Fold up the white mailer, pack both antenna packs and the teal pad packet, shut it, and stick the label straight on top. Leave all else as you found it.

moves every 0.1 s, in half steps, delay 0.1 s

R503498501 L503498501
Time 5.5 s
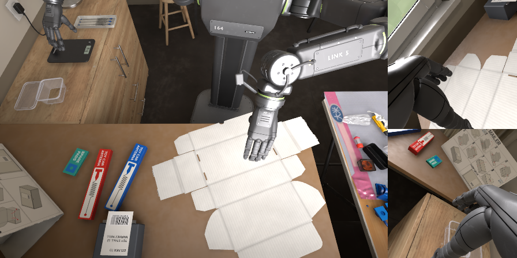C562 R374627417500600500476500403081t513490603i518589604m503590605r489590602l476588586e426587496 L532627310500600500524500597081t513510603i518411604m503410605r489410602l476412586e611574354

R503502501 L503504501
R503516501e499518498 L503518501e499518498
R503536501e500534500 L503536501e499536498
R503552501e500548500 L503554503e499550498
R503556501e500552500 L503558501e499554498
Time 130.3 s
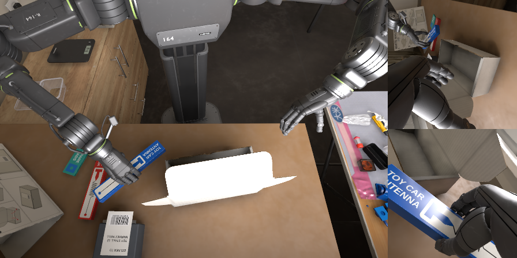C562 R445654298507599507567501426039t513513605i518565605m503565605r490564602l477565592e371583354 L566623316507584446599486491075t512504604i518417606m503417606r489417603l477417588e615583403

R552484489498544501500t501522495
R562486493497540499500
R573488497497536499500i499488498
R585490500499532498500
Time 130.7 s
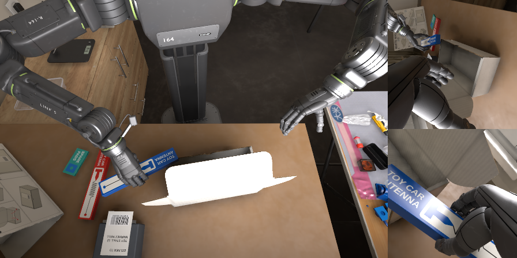C562 R454651296508600505546501411038t513514605i518565605m503565605r490565602l477565592e376582347 L566623316507584446599486491075t512504604i518417606m503417606r489417603l477417588e615583403

R595494503499528498500
R605498507499524498500
R616500511498520501500e607516426
R624504516500516500500e620516429
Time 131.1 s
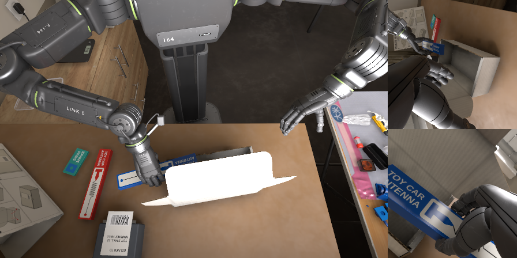C562 R469650295510599503530500405038t513514605i517565605m503565605r490565602l477565592e388585336 L566623316507584446599486491075t512504604i518417606m503417606r489417603l477417588e615583403

R632504517500512500500e629516436
R632506517499512498500e629518447
R632504517497512499500e638514456
R613522510497510499500e630506468
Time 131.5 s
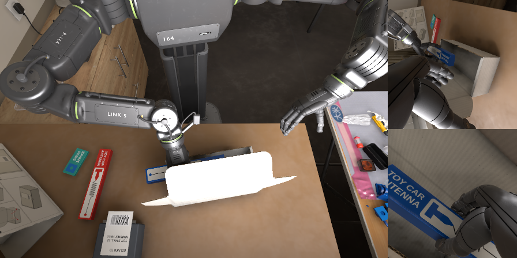C562 R491651297510599503521501402038t513514605i517565605m503565605r490565602l477565592e408587324 L566623316507584446599486491075t512504604i518417606m503417606r489417603l477417588e615583403

R581552496e603514482
R545584489499504498500
R518608490
R502608495
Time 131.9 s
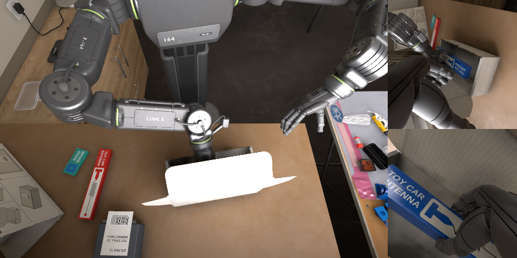C562 R508659297510600502517500401038t513514605i517565605m503565605r490565602l477565592e427590320 L567623316507584446599486491075t512504604i518417606m503417606r489417603l477417588e615583403

R495594498
R496564502t500511498i500494499m500497499r500499500
R494536502t501500500i500499500m500499500r500499500
Rt500499500i500501500m500501500r500501500l500501500
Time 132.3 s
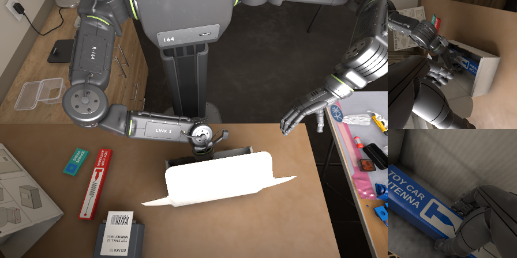C562 R509675296510599502516500401039t513513605i517565605m503565605r490565602l477565592e430601322 L566623316507584446599486491075t512504604i518417606m503417606r489417603l477417588e615583403

Rt500499500i500502500m500502500r500502500l500502500
Rt500499500i500503500m500503500r500503500l500503500
Rt500498500i500503500m500503500r500503500l500504500
R498498501t500493500i500507500m500507500r500508500l500506500
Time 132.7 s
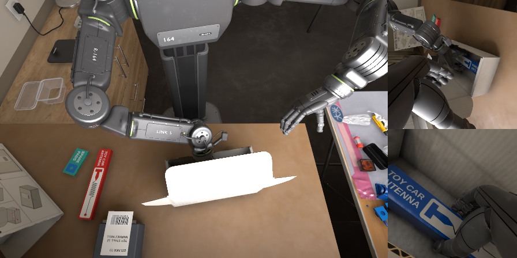C562 R508677296510599502516500401044t513511605i517567605m503567606r490566602l477567592e430602322 L566623316507584446599486491075t512504604i518417606m503417606r489417603l477417588e615583403

Ri500505500l500505500
Rt500496500l500503500
Ri500501500r500501500
R497476503t500498500i500503500m500502500r500502500l500504499
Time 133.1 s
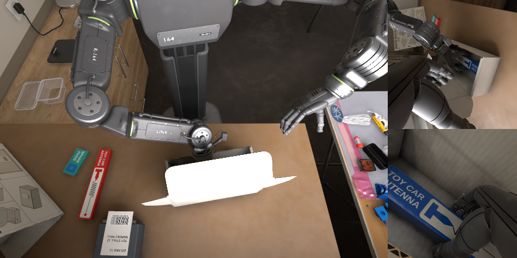C562 R508677296510599502516500401056t513505605i517573605m503574606r490574602l477573592e430602322 L566623316507584446599486491075t512504604i518417606m503417606r489417603l477417588e615583403

R496436511
R490402513500498500500t500497500i500504500m500503500r500504500l500505498
R482392514501494502500
R464402511501488502500i500501500r500501500l500501499e446436497
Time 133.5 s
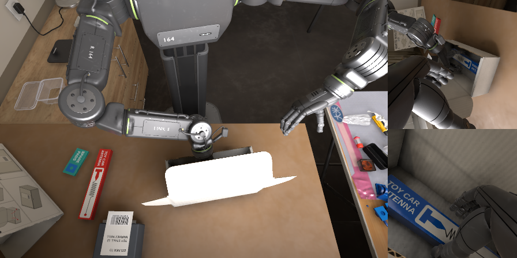C562 R508669297511599501516500401060t513503605i517576605m503576606r490576602l477577591e428598321 L566623316507584446599486491075t512504604i518417606m503417606r489417603l477417588e615583403

R441424506499480503500e428440505
R419448498499470503500i500499500e405452517
R397470492499462503500t500501500e383460531
R384484489499458503500t500502500i500499500m500499500r500499500l499502499e375464543
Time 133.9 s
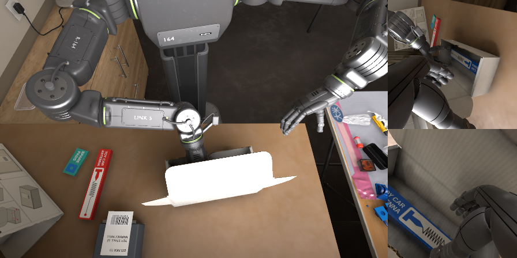C562 R500655298509600502526499404063t513501605i517577605m503577605r490577602l478576591e417588322 L566623316507584446599487491075t512504604i518417606m503417606r489417603l477417588e615583403

R379490487498456501500t500508500i500496500m500498499e375466554
R377490488498454501500t500502500i500499500m500499500r500499500
R377492488498454501500t500499500
R377490488497454503500i500501500r500499500l499502499
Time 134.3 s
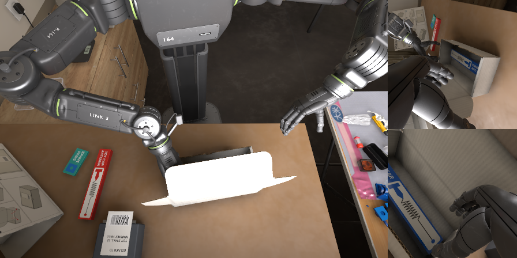C562 R480653296507600503550499413056t513506605i517574605m503575605r490577602l478575592e396582330 L566623316507584446599486491075t512504604i518417606m503417606r489417603l477417588e615583403

R378492485497456503500m500499500
R378492485497456503500t500503500i500499500r500499500e429486568
R379492487498456501500t500508500i500496500m500498500e434506570
R380494489498456501500t500501500i500499500m500499500r500499500
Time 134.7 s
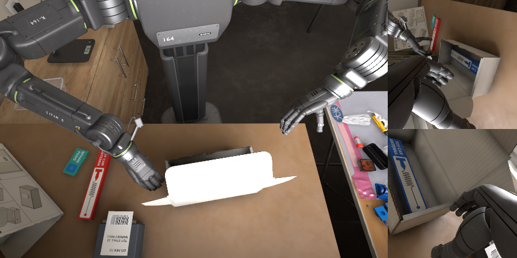C562 R459651294504600503571499430059t513504605i517575605m503575605r490576602l477574592e381578342 L566623316507584446599486491075t512504604i518417606m503417606r489417603l477417588e615583403

R381498492496454502500t500498500
R381504497496454502500t500495500i500503500m500501500r500501500
R381510501496454502500r500501500
R381516506498454501500t500497500i500502500m500502500r500502500l499504499
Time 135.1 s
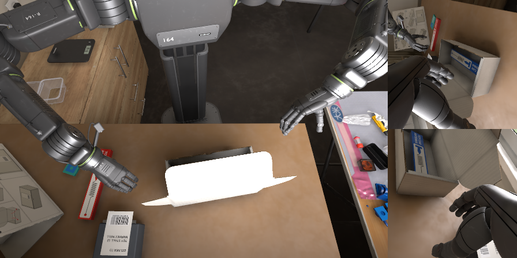C562 R439651292503600502587498450057t513505605i517574605m503574605r490575602l477574592e371581353 L566622316507584446599486491075t512504604i518417606m503417606r489417603l477417588e615583403

R383520511497454503500
R384524513497452503500t500498500i500502500m500502500r500502500l500504498
R384526515497452503500e497506503
R403524513499462503500
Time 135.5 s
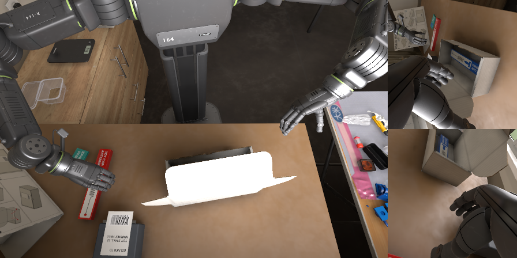C562 R418654293501600501597499475062t513502605i517576605m503576605r490577602l477577591e368584360 L566622316507584446599486491075t512504604i518417606m503417606r489417603l477417588e615583403

R440514508499476503500
Rl499503499
hold
hold
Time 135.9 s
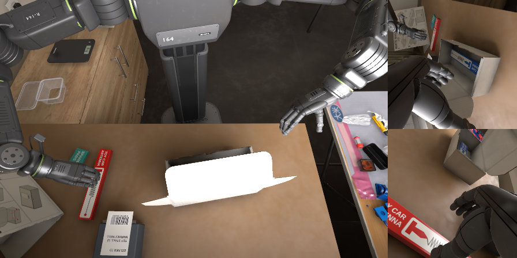C562 R406658294501600500600499492063t513502605i517577605m503577605r490578602l478576591e368585360 L566622316507584446599486491075t512504604i518417606m503417606r489417603l477417588e615583403

hold
R500536504t500501500i500499500m500499500r500499500l500499500
R498570505t500504500i500498500r500496500l500497501
R498588505t500501500m500498500r500498500l500498501
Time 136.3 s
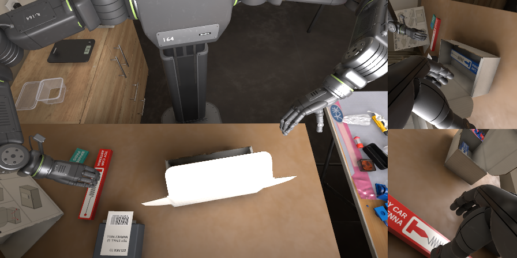C562 R406659294500600500600500492063t513502605i517577605m503577605r490578602l477578591e368585359 L566622316507584446599486491075t512504604i518417606m503417606r489417603l477417588e615583403

R499582503t500503500i500495500m500495500r500495500l499498500
R499568503t500501500i500499500m500499500r500497500
R500556504t500512500i500495500m500498500
R500536504t500502500i500498500m500498500
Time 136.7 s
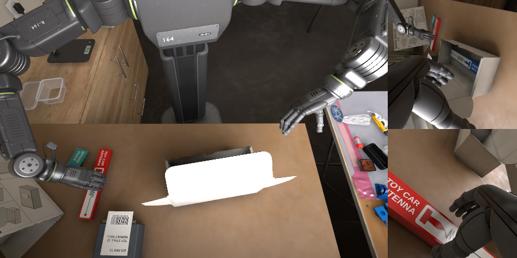C562 R406673295500600500600500492056t513504605i517573605m503573605r490573602l477574592e371590355 L566623316507584446599486491075t512504604i518417606m503417606r489417603l477417588e615583403

Rt500507500i500495500m500496500
Rt500497500i501500500m500499500
Rt500501500i500498500m500498500r500497500l500496500
Rt500503500i500495500m500495500r500495500l500494500
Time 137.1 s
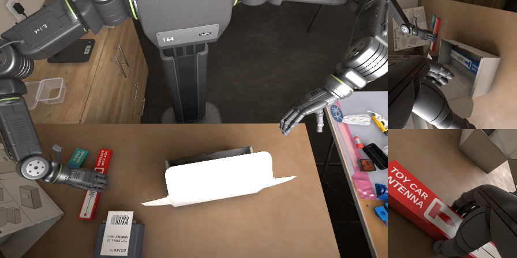C562 R405678295500600500600500492047t513511605i518570605m503571605r490573602l477574591e372592354 L566622316507584446599486491075t512504604i518417606m503417606r489417603l477417588e615583403

Rt500503500i500495500r500495500l500494500
Rt500503500i500495500m500495500r500495500l500494500
Rt500500499i500499500m500499500r500494500l500495500
Rt500511498i500495499m500498499r500494500
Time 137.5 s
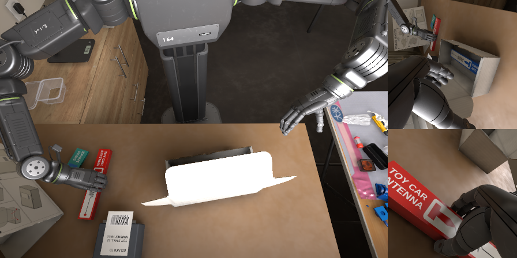C562 R405678295500600500600500492042t513512605i518566606m503567606r490567602l477566591e372592354 L566623316507584446599486491075t512504604i518417606m503417606r489417603l477417588e615583403

Rt501523495i500490498m500495498r500496500
Rt502530492i500485497m500493498r500496499
R501494502r500495499l500497500
R500468504t501529491i499482496m500491498
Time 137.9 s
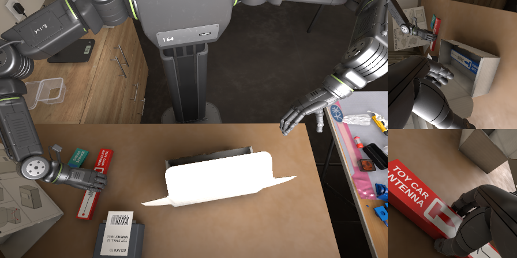C562 R405678295500600500600500492038t514514604i518565605m503565605r489564602l477564591e372592354 L566623316507584446599486491075t512504604i518417606m503417606r489417603l477417588e615583403

R499436509
R496404517t500528492l501497500
R496392521t499525493i500484497m501493499e469460548
R497418519t499523495i500487498m501494499e479470533
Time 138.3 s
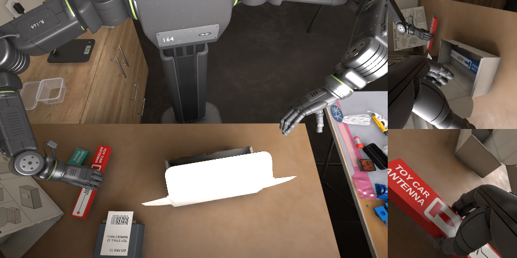C562 R405669296500600500600500492038t515514604i517565605m503564605r489563602l476562591e369589358 L566623316507584446599486491075t512504604i518417606m503417606r489417603l477417588e615583403

Rt498520495i500489498m501495499
R500484504t497517496i500490498r501497500l501499500
Rt497515497i501491499m500496499
hold
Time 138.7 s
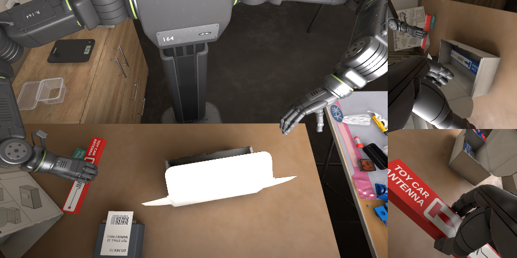C562 R405659298500600500600500492038t514513604i517564605m503564605r489563602l477562592e366585362 L566622316507584446599486491075t512504604i518417606m503417606r489417603l477417588e615583403

R501498502t498519496i500490498
R509496501500508500500t499523495i499489498m500495499l500499500
R523492497500524500500r500496499
R536488493500536500500t499524495i500488498
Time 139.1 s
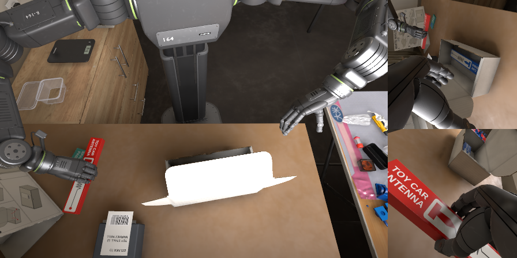C562 R405659298500600500600500491039t513513604i518564605m503564605r490563602l477562592e366585363 L566622316507584446599486491075t512504604i518417606m503417606r489417603l477417588e615583403

R543486493500544500500
R545484494500546500500l501498500
R547484493498546501500t499523495
R547484493497546499500
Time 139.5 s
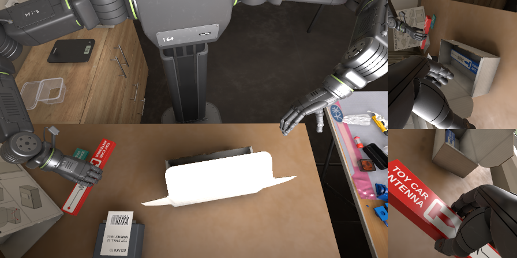C562 R411657296499600501595501468038t513513604i518564605m503564605r489563602l477562592e365584365 L566623316507584446599486491075t512504604i518417606m503417606r489417603l477417588e615583403

R547484493499546498500t499522495i500489498l500499500
R545484494499546498500t499521495
R547484493499546498500
R547484493500546500500
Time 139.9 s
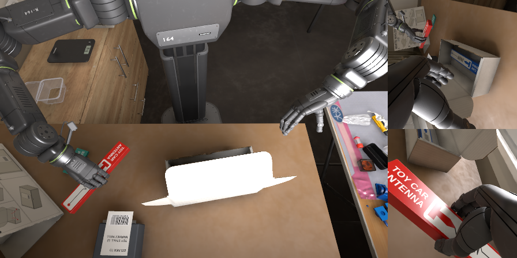C562 R419655295499600501583501444038t513513604i518564605m503564605r489563602l477562592e365584365 L566623316507584446599486491075t512504604i518417606m503417606r489417603l477417588e615583403

R547484493500546500500
R549484492500546500500
R549484492497546499500e516492467
R556486493497544499500e520490461
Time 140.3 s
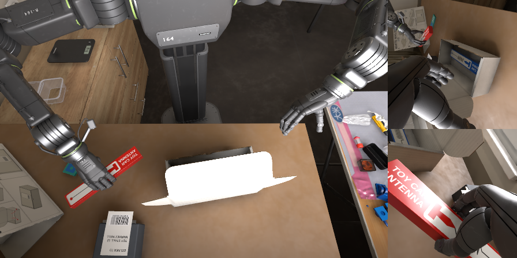C562 R427652293499600501565501424038t513513604i518564605m503564605r489563602l477562592e366583363 L566623316507584446599486491075t512504604i518417606m503417606r489417603l477417588e615583403

R564488497497540499500
R574490501497536499500
R584492503497532499500
R593494508500526500500
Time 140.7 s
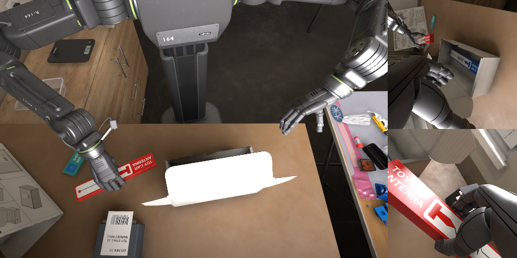C562 R438651292499600500545500411038t513513604i518564605m503564605r489563602l477562592e370582355 L566623316507584446599486491075t512504604i518417606m503417606r489417603l477417588e615583403

R602496510500522500500
R612498513500518500500e577506417
R622502515499516498500e591504413
R627502517499512498500
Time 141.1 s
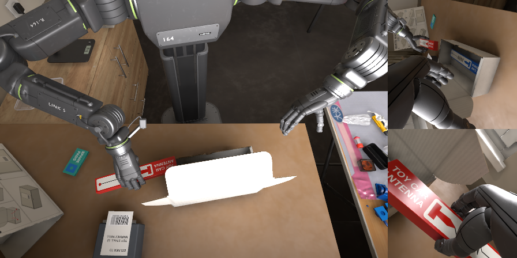C562 R455650293499600500532501405038t513513604i518564605m503564605r489563602l477562592e380583343 L566622316507584446599486491075t512504604i518417606m503417606r489417603l477417588e615583403

R631502520497510499500
R631500520498510501500
R631502520500510500500e632512437
R631504520500510500500e639490444
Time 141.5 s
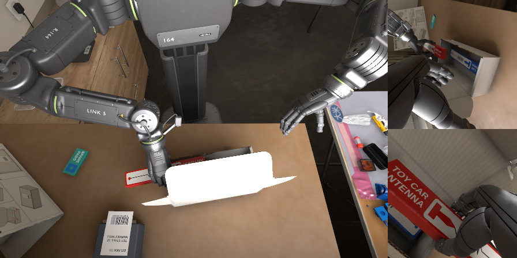C562 R477651295500600500525500403038t513513604i518564605m503564605r489563602l477562592e398585329 L566623316507584446599486491075t512504604i518417606m503417606r489417603l477417588e615583403

R631504522499510498500e654466453
R622512515499510498500e653458467 Le501496497
R607524506499508498500e634476482
R577550497500506500500
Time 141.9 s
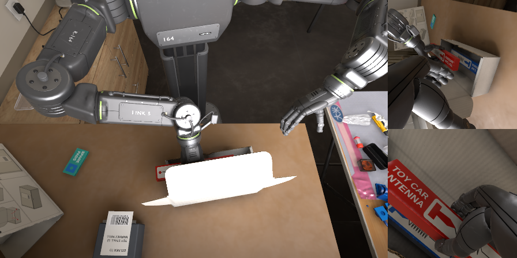C562 R499652298500600500519500402038t513513604i518564605m503564605r489563602l477562592e423581320 L566623316507584446599486491075t512504604i518417606m503417606r489417603l477417588e615583403

R544580492
R516592491
R500584496
R496560500t499511499i500495500m500498500r500498500
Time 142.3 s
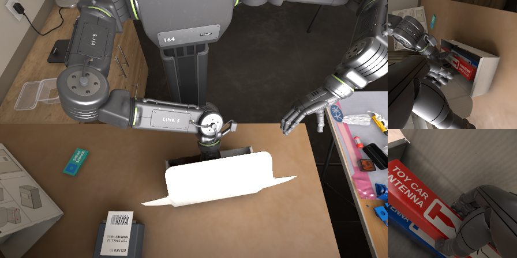C562 R510663297499600501516501401038t513513604i518564605m503564605r489563602l477562592e437586319 L566623316507584446599486491075t512504604i518417606m503417606r489417603l477417588e615583403

R496532500497500499500t500501500i500499500m500499500r500499500l501500500
R496514502t500499500i500501500m500501500r500501500l500501500
Rt500499500i500502500m500502500r500502500l500502500
Rt500499500i500502500m500503500r500503500l500503500
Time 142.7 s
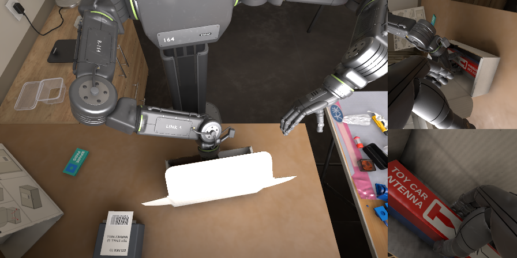C562 R510671297500600500517500401042t513510605i518565606m503564605r489564602l477563592e438592320 L566623316507584446599486491075t512504604i518417606m503417606r489417603l477417588e615583403

Rt500498500i500503500m500503500r500503500l500503500
Rt500494500i500507500m500507500r500509500l500511500
Rl500509500
Rt499497500l501505500
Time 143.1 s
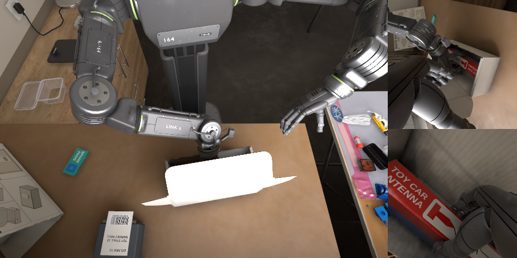C562 R510671296500600500517500401048t513508605i518569606m503569605r489568602l477569592e438592320 L566623316507584446599486491075t512504604i518417606m503417606r489417603l477417588e615583403

Rl500502500
R496474506t499497500i500504500m500504500r500503500l500504499
R494434511
R482406514500498500500t500497500i500503500m500504500r500503500l500504499
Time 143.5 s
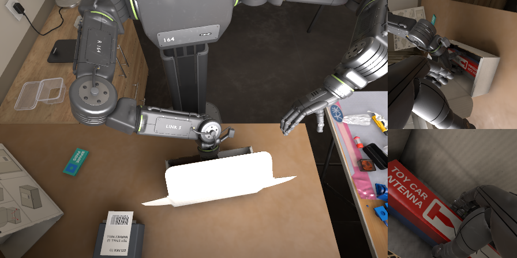C562 R510670297500600500517500401057t513504605i518574606m503574605r489575602l477575592e438592320 L566623316507584446599486491075t512504604i518417606m503417606r489417603l477417588e615583403

R462404512500492500500
R431426506500484500500m501500500e415444504 Le498502496
R401452497500476500500e386454514
R378474489502472499500t500502500m500499500r500499500l500499500e368462526
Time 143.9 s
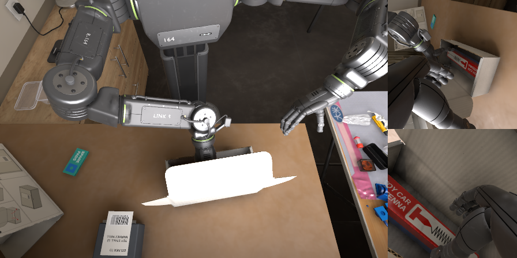C562 R504656298500600499520499402063t512501605i518577606m503577605r489577602l477579590e429583320 L566623316507584446599486491075t512504604i518417606m503417606r489417603l477417588e615583403

R367486485503468501500t500508500i499497500m500498500
R363490485503468501500t500502500i499500500m500499500l500499501
R364490487500468500500t500509500i500495500m500497500
R364490487500468500500t500497500i501500500m500499500r500499500l500497501
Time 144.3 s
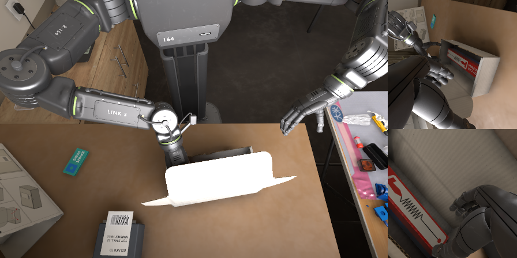C562 R483653296500600500537500407057t513506605i517575606m504576605r489577602l477578590e405577325 L566623316507584446599486491075t512504604i518417606m503417606r489417603l477417588e615583403

R366492486500468500500t500497500l500499500e381496582
R366492488500468500500t500496500i500501500e387508592
R365494490500468500500l500499501e400516595
R366496497500468500500e410524600
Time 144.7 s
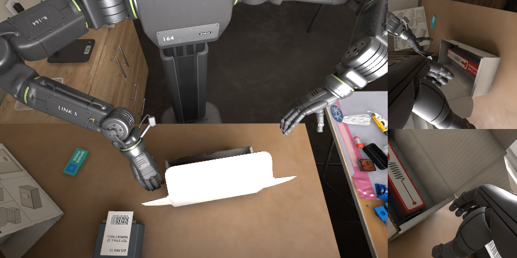C562 R460651294500600500554500416058t512504605i518575606m504574605r489576602l477576591e384576339 L566622316507584446599486491075t512504604i518417606m503417606r489417603l477417588e615583403

R367498505500468500500l500499501e426520597
R368502513500468500500t500499500i500501500m500501500l500502499
R372506520500466500500
R373510529500466500500t500497500i500502500m500502500r500502500l500503499
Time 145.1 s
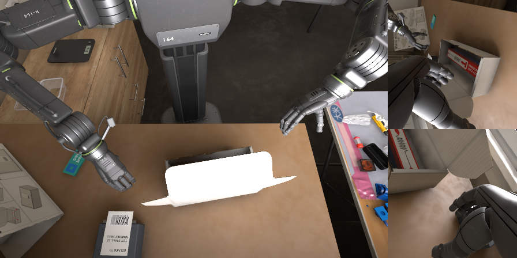C562 R438651294500600500569500427058t512504605i518575606m504575605r489576602l477575592e369580357 L566623316507584446599486491075t512504604i518417606m503417606r489417603l477417588e615583403

R374512537500466500500m500502500
R375516543500466500500t500497500i500503500m500503500r500503500l499504498
R375516549500466500500
R376518551500466500500t500498500i500502500m500502500r500502500l500503499
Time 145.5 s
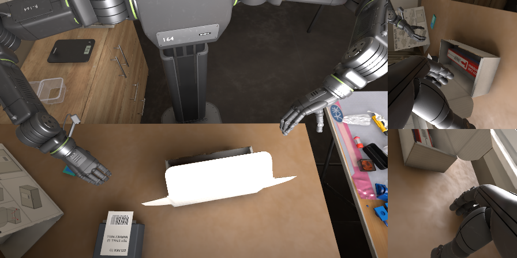C562 R416653299500600500581500442063t512501605i518577606m503577605r489578602l477578591e362583372 L566623316507584446599486491075t512504604i518417606m503417606r489417603l477417588e615583403

R376518551500466500500
R376520551501466502500t500498500i500502500m500502500r500502500l500504498
R377520553501466502500m500502500
R399516543501472502500
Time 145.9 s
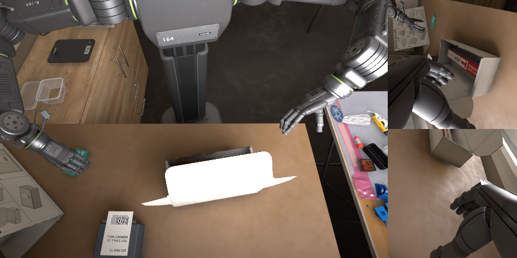C562 R395657308501600499591499458067t512499605i518579606m503579605r489580603l477580590e360585383 L566622316507584446599486491075t512504604i518417606m503417606r489417603l477417588e615583403

R438510529503482501500l499502499
hold
hold
hold
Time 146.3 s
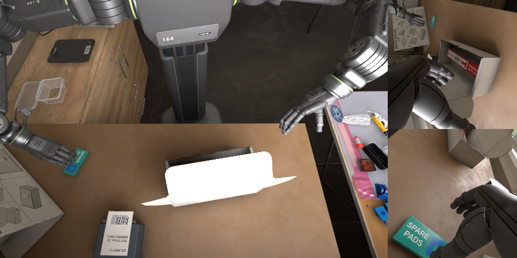C562 R382659313501600499595499469070t512498605i518580606m503580605r489581603l477579590e359586385 L566622316507584446599486491075t512504604i518417606m503417606r489417603l477417588e615583403

hold
R496534502t500501500i500499500m500499500r500499500l500502499
R493568499t500503500r500497500l499500500
R492586497t500501500m500498500r500499500
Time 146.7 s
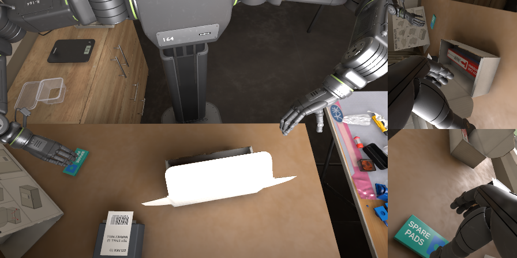C562 R382660313500600500595500470069t512498605i518580606m503580605r489581602l477578590e359586384 L566622316507584446599486491075t512504604i518417606m503417606r489417603l477417588e615583403

R495582498t500503500i500497500m500495500r500496500l499499501
R496568502t500503500r500496500
R499556503i500497500
R500536504t501500500i500501500
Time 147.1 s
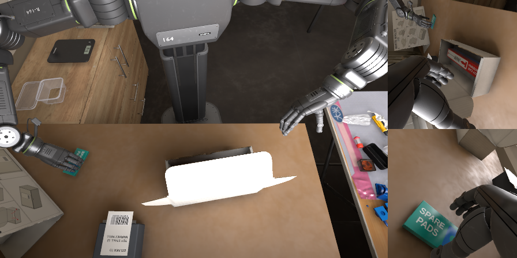C562 R380674312501600501595500470062t512502605i518577606m503576605r489576602l477576591e361586375 L566623316507584446599486491075t512504604i518417606m503417606r489417603l477417588e615583403

Rt500505500i500498500m500498500
R501504502t500499500i500501500m499500500
Rt500503500i500498500m500499500r500496500l500496501
Rt500508500i500496500m500497500r500495500
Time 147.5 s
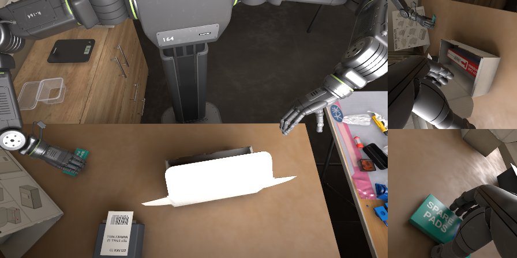C562 R380679313500600500595500470059t513504605i518576606m503575605r489575602l476576591e362587372 L566622316507584446599486491075t512504604i518417606m503417606r489417603l477417588e615583403

R499496503t501512500i500494500m500496500
R500470504i500495500m500495500l500498500
R499438509t500510499i500494500m500495500r500496500l500496500
R498404516t500509499i500493500m500494500r500494500l500494500
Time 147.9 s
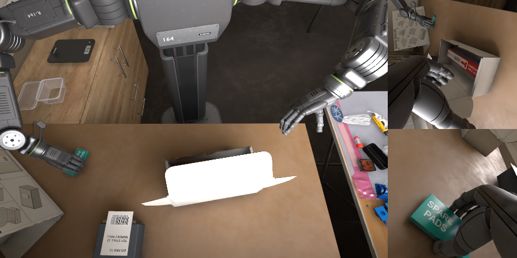C562 R380678313500600500595500470048t513511605i518572606m503571605r489571602l476572592e362587373 L566623316507584446599486491075t512504604i518417606m503417606r489417603l477417588e615583403

R496392521i500493499m500494499r500498500e481486573
R497416519t500510498r501498499l500497500e488488553
Rt500511498e495490524
Rm500496500
